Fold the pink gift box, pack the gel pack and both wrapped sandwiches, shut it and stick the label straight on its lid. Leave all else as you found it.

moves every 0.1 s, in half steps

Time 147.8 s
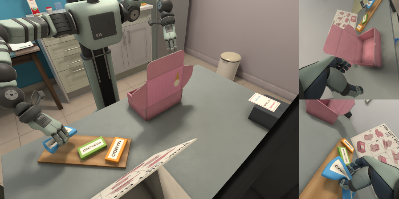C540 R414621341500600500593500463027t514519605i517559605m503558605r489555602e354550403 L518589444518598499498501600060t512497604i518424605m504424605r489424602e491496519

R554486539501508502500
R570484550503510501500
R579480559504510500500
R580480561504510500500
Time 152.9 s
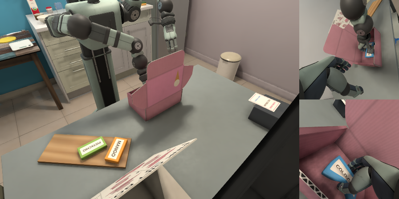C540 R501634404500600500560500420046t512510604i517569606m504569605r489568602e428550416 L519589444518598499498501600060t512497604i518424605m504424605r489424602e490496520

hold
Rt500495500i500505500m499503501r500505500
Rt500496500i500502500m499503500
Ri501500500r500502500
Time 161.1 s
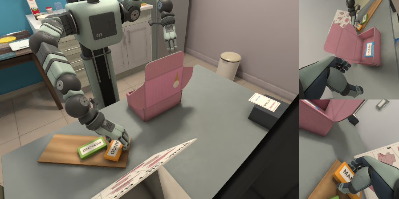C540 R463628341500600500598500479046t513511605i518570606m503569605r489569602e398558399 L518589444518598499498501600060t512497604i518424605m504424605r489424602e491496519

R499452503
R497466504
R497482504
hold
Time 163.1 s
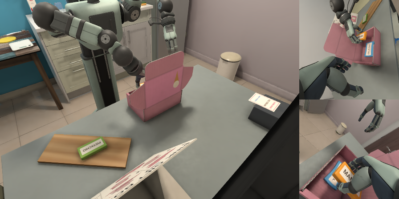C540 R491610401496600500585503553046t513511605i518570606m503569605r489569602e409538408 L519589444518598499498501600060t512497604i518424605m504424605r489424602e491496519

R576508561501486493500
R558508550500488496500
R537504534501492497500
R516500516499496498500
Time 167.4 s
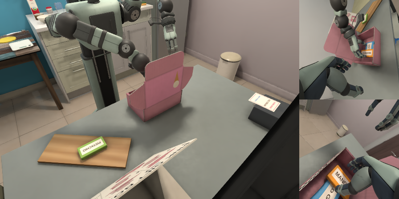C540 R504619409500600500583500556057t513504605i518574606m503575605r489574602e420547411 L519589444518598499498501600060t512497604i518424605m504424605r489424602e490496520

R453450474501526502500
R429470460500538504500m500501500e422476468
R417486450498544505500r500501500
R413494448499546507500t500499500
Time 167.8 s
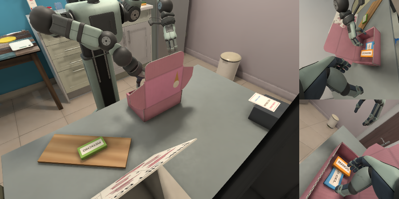C540 R488613400496600500595503530059t513504605i518575606m503575605r490576602e404540405 L518589444518598499499501600060t512497604i518424605m504424605r489424602e491496520

R414498445499550507500
R417500441499550507500i500501500
R423502436500548504500
R426506429499548503500t500499500m500501500r500501500
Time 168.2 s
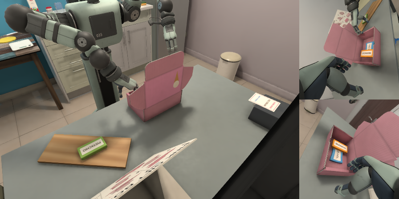C540 R470614385493600502599507492060t513503605i518576606m503575605r490576602e387538402 L518589444518598499498501600060t512497604i518424605m504424605r489424602e491496520

R431508426498548501500e449514492
R435508422497550499500
R442508418497548499500
R446508416496548497500t500499500i500501500r500501500
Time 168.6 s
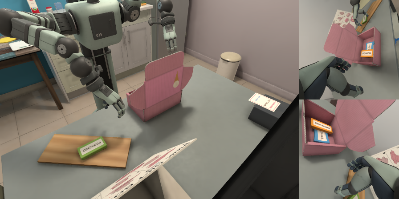C540 R456616367495600503589506456061t513503605i518576606m503576605r490577602e377540401 L518589444518598499498501600060t512497604i518424605m504424605r489424602e491496519

R448508412495548496500
R449510414495548496500m501501500
R453510416495548496500
R455510420496546497500e505524493
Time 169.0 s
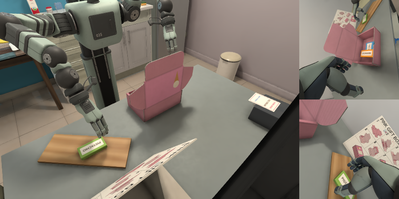C540 R445618347499600501567502426062t513502605i518577606m504577605r490577602e373543400 L518589444518598499498501600060t512497604i518424605m504424605r489424602e491496519

R466506439496536497500e510516494
R476504461497526499500e511510496
R490498483
R499498498
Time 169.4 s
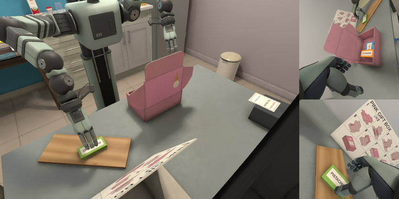C540 R441619339500600500555500416062t513502605i518577606m504577605r490577602e374546399 L518589444518598499498501600060t512497604i518424605m504424605r489424602e491496519

R499498503498500501500
hold
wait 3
R502498503
R503498505
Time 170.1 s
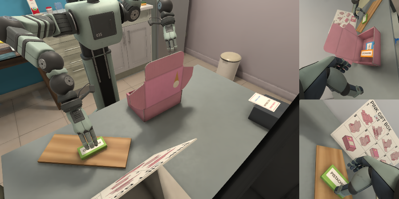C540 R441619340500600500555500416062t513502605i518577606m504577605r490577602e375546399 L518589444518598499498501600060t512497604i518424605m504424605r489424602e491496519

hold
hold
hold
R499508503
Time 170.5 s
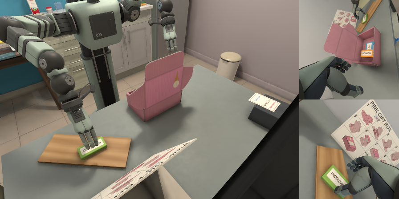C540 R441619340500600500555500416062t513502605i518577606m504577605r490577602e375546399 L518589444518598499498501600060t512497604i518424605m504424605r489424602e491496519

R497520502500502500500
R494534501
R494544501499502498500
R494542501t500504500i500499500m500499500r500499500
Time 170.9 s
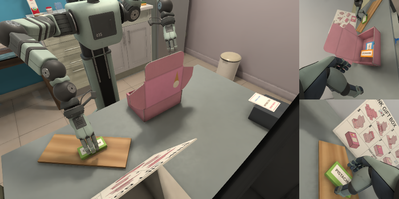C540 R440628340500600500554500416062t513502605i518577606m504577605r490577602e375549399 L518589444518598499498501600060t512497604i518424605m504424605r489424602e491496519

R497534502500502500500t500501500i500500499
R499522503t500503500i500497500m500497500r500497500
R500514504t500504500i500498500m500498500r500497500
Rt500501500r500499500
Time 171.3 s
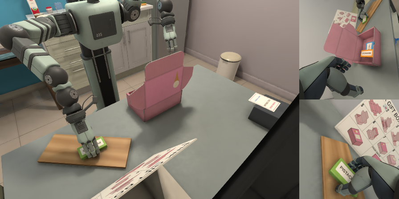C540 R440633340500600500553500415056t513506605i518574605m504575605r490575602e376552398 L518589444518598499498501600060t512497604i518424605m504424605r489424602e491496519

Rt500502500i500498500r500499500
Rt500506500i500495500m500498500r500496500
Rt500502500i500497500m500497500r500497500
Rt500501500i500499500m500499500r500497500
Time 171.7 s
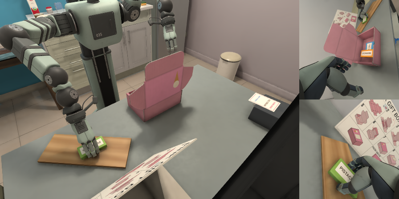C540 R440633340500600500553500415051t513509605i518571605m504573605r490572602e376552398 L518589444518598499498501600060t512497604i518424605m504424605r489424602e491496519

Rt500505500i500497500m500498500r500495500
Rt500510499i500494500m500497500
Rt500511499r500498500
Rt500511499i500493500m500496500
Rt500511499m500496500r500498500
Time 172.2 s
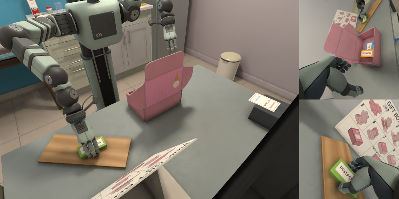C540 R440633340500600500553500415047t513510605i518570606m504571605r490571602e376552398 L518589444518598499498501600060t512497604i518424605m504424605r489424602e491496519

Ri500492499m500496499
Rt500512499
Ri500493499
Rr500498500
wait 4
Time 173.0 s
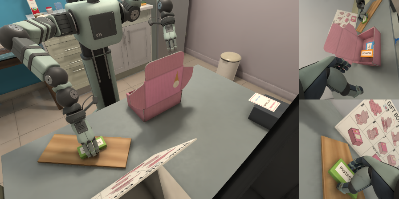C540 R440633340500600500553500415046t513510605i518569605m504570605r489570602e376552398 L518589444518598499498501600060t512497604i518424605m504424605r489424602e491496519

R499486503
R499474503
R501456502
R501446502
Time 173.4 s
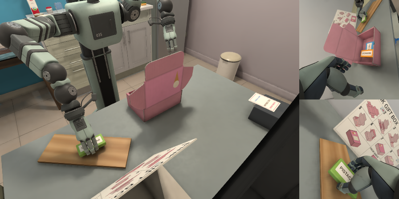C540 R440628340500600500553500415046t513510605i518569605m504570605r489570602e375549398 L518589444518598499498501600060t512497604i518424605m504424605r489424602e491496519

R499452503
R499466503
R499482503
hold
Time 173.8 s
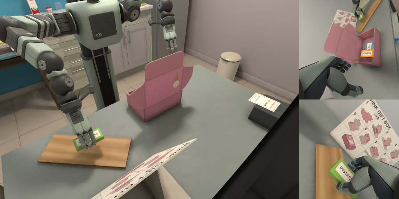C540 R440620340500600500553500415046t513510605i518569605m504570605r489570602e374545399 L518589444518598499498501600060t512497604i518424605m504424605r489424602e491496519

hold
R511492519500490500500
R522486538500478500500
R531478558499464503500
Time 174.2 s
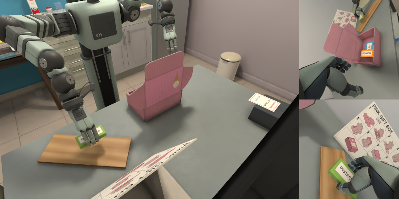C540 R441619342500600500558500418046t513510605i518569605m504570605r489570602e373544400 L518589443518598499498501600060t512497604i518424605m504424605r489424602e491496519

R539474574499452503500e491488505
R544472578499448503500e497490504
R544472578498446505500
R545472576498446505500
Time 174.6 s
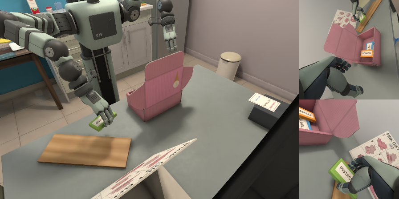C540 R451613360497600498586502449046t513510605i518569605m504570605r489570602e372541401 L518589444518598499498501600060t512497604i518424605m504424605r489424602e491496519

R546476573500446504500
R547478572499444503500
R551482570499446503500
R556484572501446502500
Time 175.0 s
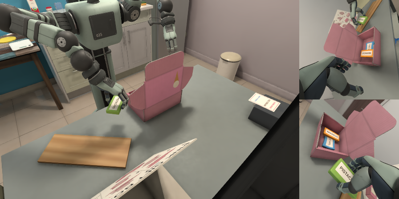C540 R462609375495600496599505488046t513510605i518569605m504570605r489570602e378536402 L518589444518598499498501600060t512497604i518424605m504424605r489424602e491496519

R563488570503446501500
R572498567503446498500e572510501
R579504563507446496500
R579512554507448496500
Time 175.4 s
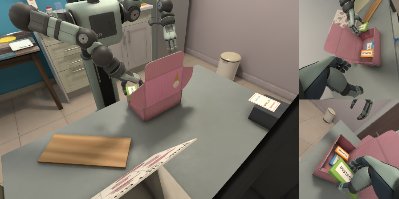C540 R478609390497600497595504530046t513510605i518569605m504570605r489570602e393537403 L518589444518598499498501600060t512497604i518424605m504424605r489424602e491496519

R577514546506452494500
R559512531504462495500
R538508518502474499500
R514504508500488500500
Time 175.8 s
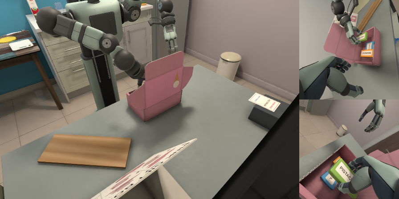C540 R492612397499600500582500557046t513510605i518569605m504570605r489570602e410542407 L519589444518598499498501600060t512497604i518424605m504424605r489424602e490496519

R500500504
R497498502499500498500
hold
R498500501
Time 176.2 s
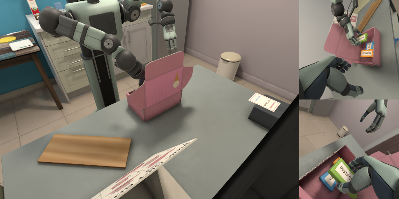C540 R492612398500600500581500558046t513510605i518569605m504570605r489570602e410542407 L518589444518598499499501600060t512497604i518424605m504424605r489424602e491496519

R500508500
R500522500
R499540503
R499552503
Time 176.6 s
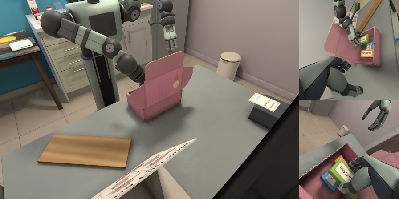C540 R493617398500600500581500558046t513510605i518569605m504570605r489570602e411545406 L519589444518598499498501600060t512497604i518424605m504424605r489424602e491496519

R499558503
R498554501
R498544501
R498532501t499511499i499494500m500498500r501498499
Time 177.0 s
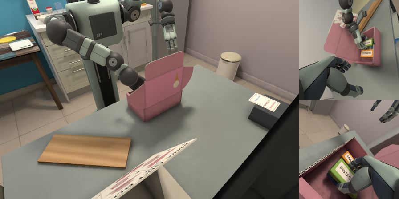C540 R493629397500600500581500558046t513510605i518569605m504570605r489570602e414552406 L519589444518598499498501600060t512497604i518424605m504424605r489424602e491496519

R499518503t499509499i499495500
R497508504t499507499i500497500m500499500
R497504504t500502500i500499500r500500501
Rt501500500i501500500m500501500r499501501
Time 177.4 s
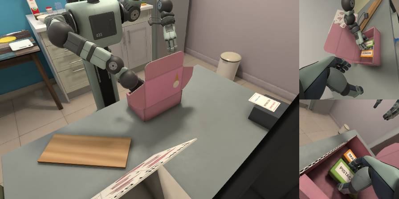C540 R493631397501600499581500558047t513509605i518569605m504570605r490570602e414553406 L518589444518598499499501600060t512497604i518424605m504424605r489424602e491496519

Rt501500500i500501500
Rt501500500i500501500m500502500r500501500
Rt500499500i500502500m500502500r500502500
Rt500498500i500503500m500505500r500504500
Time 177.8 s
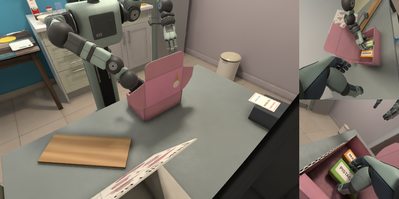C540 R493631397501600500581500558050t513507605i518571605m504570605r490571603e414553406 L518589444518598499499501600060t512497604i518424605m504424605r489424602e491496519

Rt499497500m500505500r500503500
Rm500505500
Rt500499500m500505501
Rt500498500i500502500m500505501r500501500
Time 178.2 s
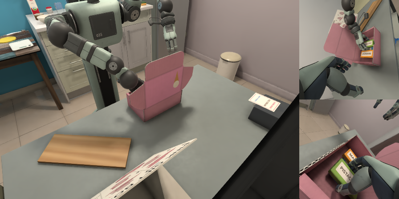C540 R493632397501600500581500558056t513505605i518573605m504574605r489574603e414553406 L518589444518598499498501600060t512497604i518424605m504424605r489424602e491496519

Rm500505501r500502500
Rm500504500
hold
hold
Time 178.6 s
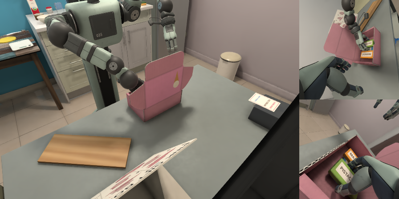C540 R493632397501600500581500558060t513504605i518575605m504579605r489576603e414553406 L518589444518598499498501600060t512497604i518424605m504424605r489424602e491496519

hold
R499492503m499500500 L499490494497496504500t500498500r500503500
R499480503m500499500 L500480484493492508500t501493500i500503500m500501500r500505500
R499460503m500498500 L502468471489490513500t500498500i500501500r500501500
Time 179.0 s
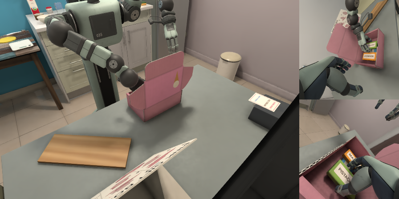C540 R493629398500600500581500558060t513503605i518575605m503578605r489576603e414552406 L519587441514599497494504600056t513494604i518426605m504425605r489427602e491496520

R497440502t500501500i500498500m500499500r500499500 L502456460485486518500t500496500i500504500m500505500r500503500
R495432498496500497500t500503500m500496500r500497500 L501452453483482519500t500497500i500505500m500505500r500504500
R490438494493500495500t500504500i500496500m500495500r500496500e478468498 L501454449483482519500t500495500m500505500r500505500
R483460486485500490500t500504500i500496500m500495500r500496500 L498456444481482520500i500505500m500505500r500505500
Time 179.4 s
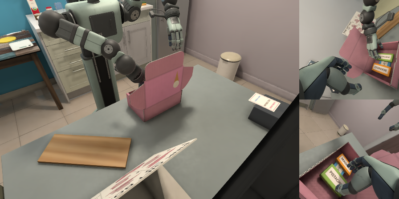C540 R492617397502600497581500558056t513506605i518573605m503575605r489573603e410544406 L519578431502599487482513597048t513491604i518430605m504429605r489430602e494497520

R479482482479500487500t500504500i500495500m500495500r500496500 L499460441481482520500i500501500m500501500r500505500
R475492480475500484500t500504500i500496500m500495500r500495500 L497464442482482521500t500492500i500504500m500502500r500504500
R475496480474500482500t500504500i500495500m500495500r500495500 L496466440481482522500t500498500m500503500r500502500
R475498480474500482500t500504500i500495500m500495500r500495500 L493472439481482522500t500496500i500505500m500505500r500504500
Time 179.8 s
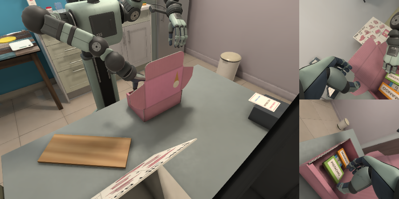C540 R487614391515596476581502558044t513511605i518566605m503568605r490567603e399539404 L518569415487595470463523590039t513485604i518434605m504433605r489435602e497500516

R475498480475500484500t500504500i500495500m500495500r500495500 L491478439482480521500t500497500i500505500m500505500r500505500
R476498481475502484500t500504500i500496500m500495500r500496500 L489482440482480521500i500505500m500505500
R476498481475502484500t500504500m500496500 L489486444483482519500t500499500i500501500m500501500
R482498485480500488500t500501500m500499500 L492490457486486515500t500493499i500504499m500503499
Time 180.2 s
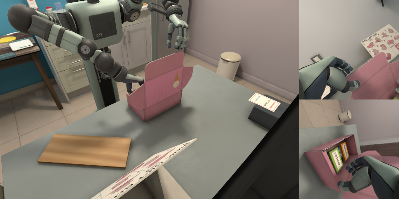C540 R482614385526587459582503557035t513515605i518562605m503563605r490563603e390538402 L516565401478587456447527581032t513482604i518439605m504438605r489440602e499504508

R488500491486500492500t500506499i500496499m500498499 L493492472490492510500t500498500i500501500m500502500
Rt499502500i500499500m500499500 L498496488494496506500t500496499i500503499
Rt500504500i500498500m500498500 Lt500502500i500500501
Rt500499500i500502500m500500501
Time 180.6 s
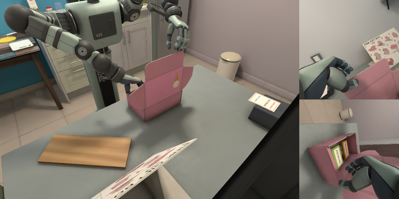C540 R481614384528585455582503557030t513518604i518560605m504561605r490563603e387538402 L515564398476585453444528578026t513479604i518441605m504440605r489440602e499505506

R499498503t500499500 Lt500502501
Ri500502500
hold
R498498501
R498500501
R498500501
hold
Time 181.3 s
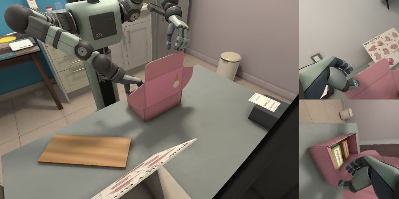C540 R481614384528585455582503557032t513517604i518562605m503562606r490563603e387538402 L515564398476585453444528578028t513481605i518440606m504440605r489440602e499505506

hold
R498510501m500499499r500497500e502516495 L499504503t500498500i500503500r500502500
R498524501t500506499i500497500m500497499r500495500 L499512503t500493499i500506499m500502500r500505500
R500544500t500501500i500499500m500498500r500498500 L500522500499500498500t500498500i500503500r500501500
